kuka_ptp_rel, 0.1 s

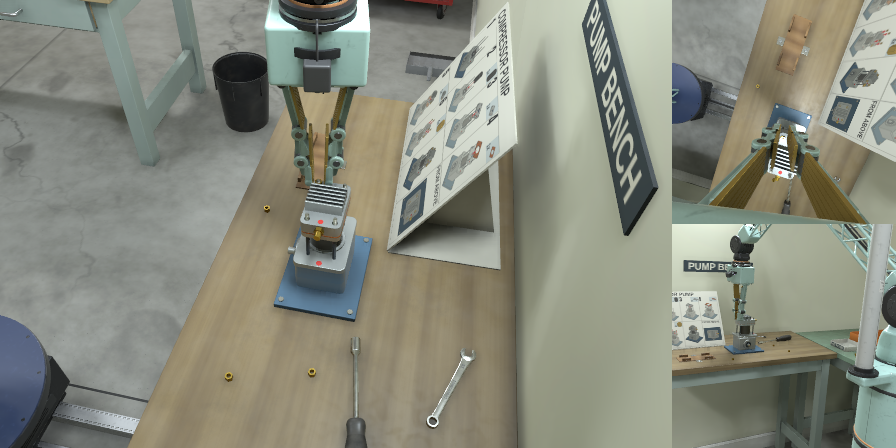R joints -14 47 85 0 48 93, 890 217 187, 0 0 -100, 98 20 0, 15. Torso joints 164. Base. Camera 1027 -374 725, -12 67 -74, 98 20 2

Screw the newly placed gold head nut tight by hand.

PTP_REL {A1 0.03, A2 -0.18, A3 0.37, A4 0.03, A5 -0.24, A6 -8.65}
